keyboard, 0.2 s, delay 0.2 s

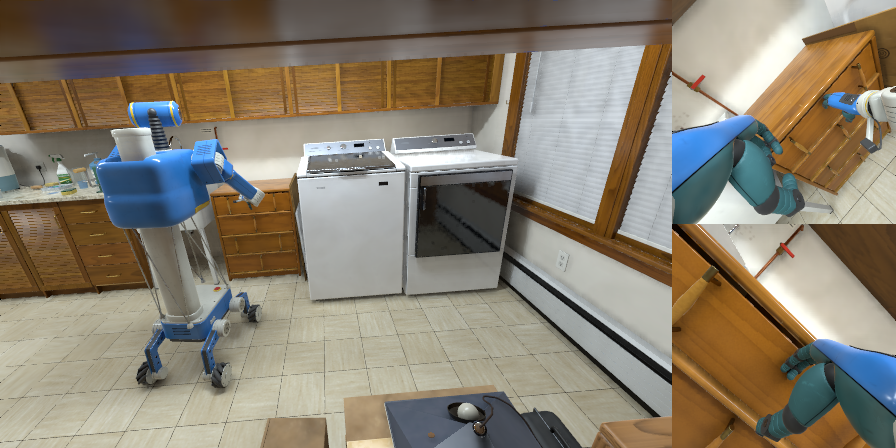R -687 585 2077, -3 86 51, -4 -51 86, 70, tips 15 3 124, 21 90 126, 4 87 125. L -867 375 1914, 0 100 0, -10 0 -100, 20, tips 16 -22 106, 17 -72 108, 6 -43 74. Base. Camera 1281, -2 35 93, 100 6 0

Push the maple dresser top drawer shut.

R> f1 w1 z6 middle 0 3 0 L> x1
